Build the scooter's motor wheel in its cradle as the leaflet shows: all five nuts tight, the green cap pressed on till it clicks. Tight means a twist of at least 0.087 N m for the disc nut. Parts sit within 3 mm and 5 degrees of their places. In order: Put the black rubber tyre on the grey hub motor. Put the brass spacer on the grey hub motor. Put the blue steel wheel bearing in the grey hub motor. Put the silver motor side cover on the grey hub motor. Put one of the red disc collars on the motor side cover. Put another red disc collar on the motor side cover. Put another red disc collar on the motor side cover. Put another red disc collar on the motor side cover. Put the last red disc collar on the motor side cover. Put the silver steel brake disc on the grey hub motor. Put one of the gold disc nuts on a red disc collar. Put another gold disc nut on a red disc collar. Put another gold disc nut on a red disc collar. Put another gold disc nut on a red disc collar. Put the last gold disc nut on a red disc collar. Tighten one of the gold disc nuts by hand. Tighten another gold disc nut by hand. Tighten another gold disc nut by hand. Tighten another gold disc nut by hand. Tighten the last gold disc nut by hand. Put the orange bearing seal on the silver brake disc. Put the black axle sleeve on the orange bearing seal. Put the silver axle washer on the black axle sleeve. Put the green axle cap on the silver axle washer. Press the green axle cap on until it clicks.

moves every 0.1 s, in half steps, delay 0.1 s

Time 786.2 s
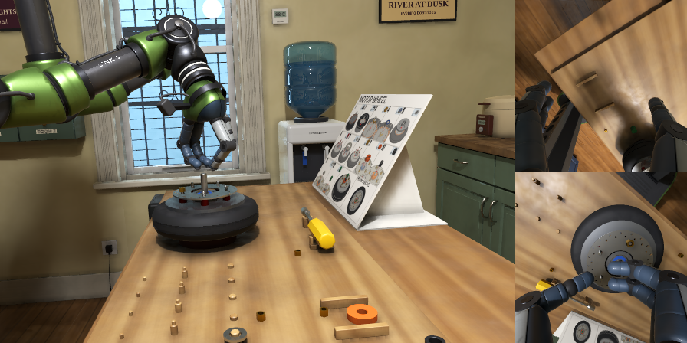C510 R481533436500600501431499572016t500483629i512516630m488515630e403497398 L465528539500600500587500451126t500575645i512426647m488426646e383499500

R613552449500506498500
R609562452500506498500
R606568453500506498500
R594568458500506498500
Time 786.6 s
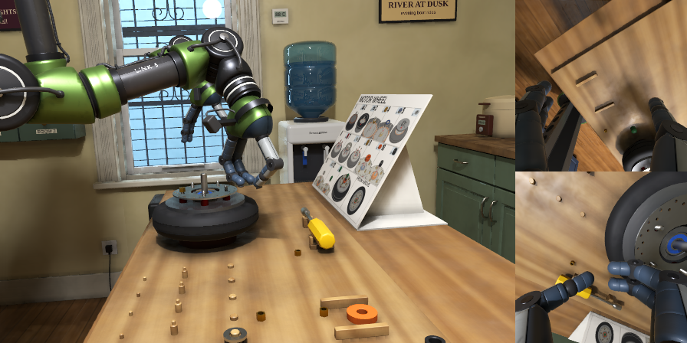C510 R500542428499600500433499574016t500483629i512516630m488515630e414494400 L465528539500600500587500451126t500575645i512426647m488426646e382499500

R577564464
R555556474500504498500
R535546483
R518530491
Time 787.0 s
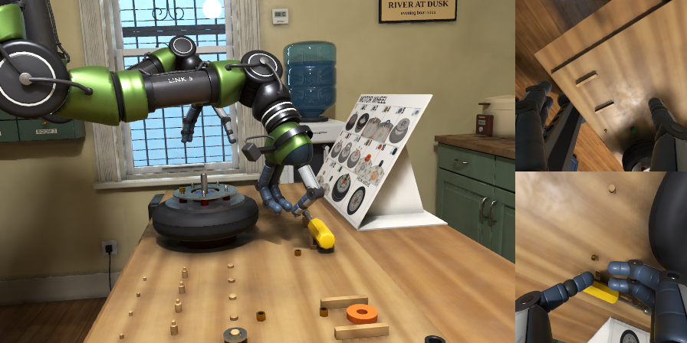C510 R513552422499600500435500576016t500483629i512516630m488515630e423491402 L465528539500600500587500451126t500575645i512426647m488426646e382499500

R507516496
R501506498
hold
hold
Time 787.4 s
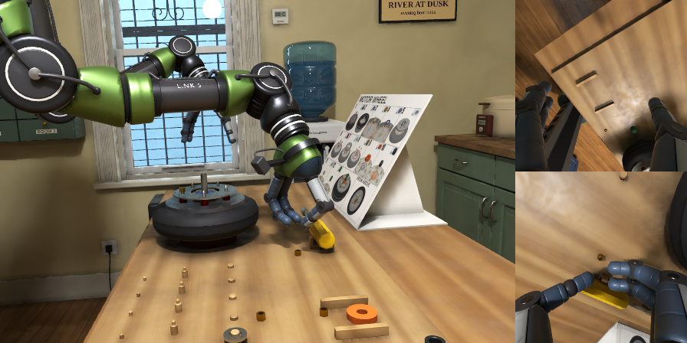C510 R515555422500600500436500577016t500483629i512516630m488515630e424490402 L465528539500600500587500451126t500575645i512426647m488426646e382499500

hold
R495506497502516500500t500497500i500503500m500504500
R493512496502532500500
R491518496500546500500i500502500m500503500
R491520496500550500500
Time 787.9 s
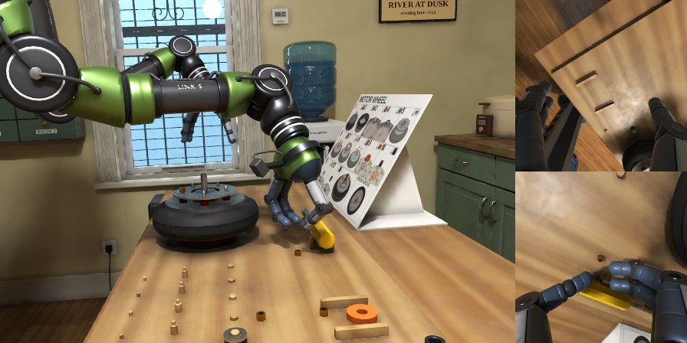C510 R514556421500600501444500583021t500480629i512519631m488519631e425489402 L465528539500600500587500451126t500575645i512426647m488426646e382499500

R491520496500552500500
R491520496500550500500
R493524496500546500500
R495526495500538500500
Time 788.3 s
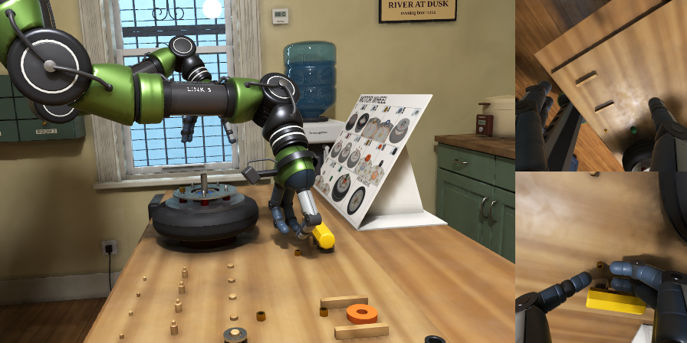C510 R513560421501600500469500595022t500480629i512519631m488519631e430487404 L465528539500600500587500451126t500575645i512426647m488426646e382499500

R495530497500524500500
R498526499
R496520499500504500500
hold
